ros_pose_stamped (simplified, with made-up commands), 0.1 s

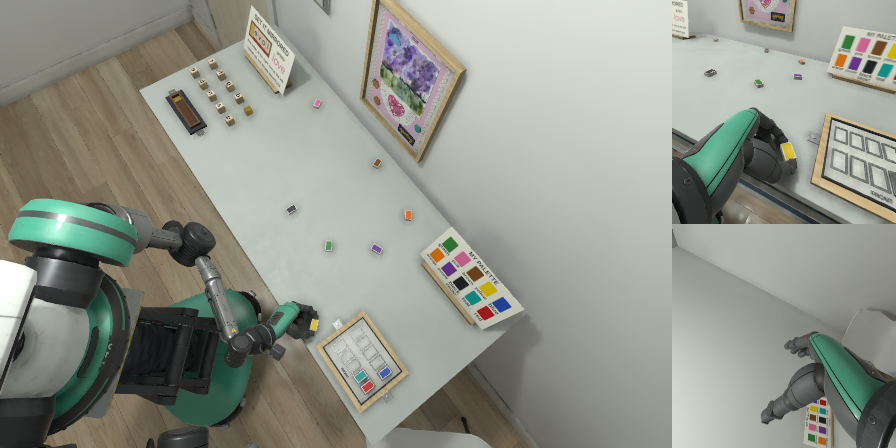R 516 -99 559, 67 72 17, 74 -65 -13, 96, tips 15 -12 123, 21 106 124, 4 106 125, -13 107 122, -28 104 102. L 493 122 15, 66 -7 -75, -12 -99 0, 15, tips 15 -25 124, 15 -67 126, 6 -43 74, -10 -40 66, -21 -39 59. Base. Camera 538 46 1004, -2 35 -94, 99 12 3
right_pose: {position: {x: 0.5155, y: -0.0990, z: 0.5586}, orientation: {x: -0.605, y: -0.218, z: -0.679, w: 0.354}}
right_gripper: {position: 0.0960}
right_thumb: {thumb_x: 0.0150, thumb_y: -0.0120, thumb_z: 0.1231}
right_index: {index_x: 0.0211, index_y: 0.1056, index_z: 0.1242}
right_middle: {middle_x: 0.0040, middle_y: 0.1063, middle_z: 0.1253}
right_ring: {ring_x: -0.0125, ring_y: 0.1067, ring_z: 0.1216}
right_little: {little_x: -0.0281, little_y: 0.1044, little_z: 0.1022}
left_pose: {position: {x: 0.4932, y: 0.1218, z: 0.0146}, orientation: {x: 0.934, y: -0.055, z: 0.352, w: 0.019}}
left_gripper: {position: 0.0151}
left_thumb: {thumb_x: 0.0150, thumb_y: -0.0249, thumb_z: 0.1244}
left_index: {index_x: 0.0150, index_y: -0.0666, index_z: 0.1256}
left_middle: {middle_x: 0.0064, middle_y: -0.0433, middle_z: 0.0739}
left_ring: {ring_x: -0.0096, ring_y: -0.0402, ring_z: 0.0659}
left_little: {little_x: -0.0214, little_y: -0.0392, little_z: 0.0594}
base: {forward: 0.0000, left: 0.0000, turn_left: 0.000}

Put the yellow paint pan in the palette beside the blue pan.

right_pose: {position: {x: 0.5156, y: -0.0989, z: 0.5585}, orientation: {x: -0.605, y: -0.218, z: -0.679, w: 0.354}}
left_pose: {position: {x: 0.4939, y: 0.1216, z: 0.0202}, orientation: {x: 0.934, y: -0.057, z: 0.352, w: 0.020}}
left_gripper: {position: 0.0001}
left_thumb: {thumb_x: 0.0155, thumb_y: -0.0325, thumb_z: 0.1230}
left_index: {index_x: 0.0161, index_y: -0.0592, index_z: 0.1237}
left_middle: {middle_x: 0.0064, middle_y: -0.0433, middle_z: 0.0711}
left_ring: {ring_x: -0.0096, ring_y: -0.0402, ring_z: 0.0630}
left_little: {little_x: -0.0209, little_y: -0.0392, little_z: 0.0565}
base: {forward: -0.0001, left: 0.0000, turn_left: 0.000}
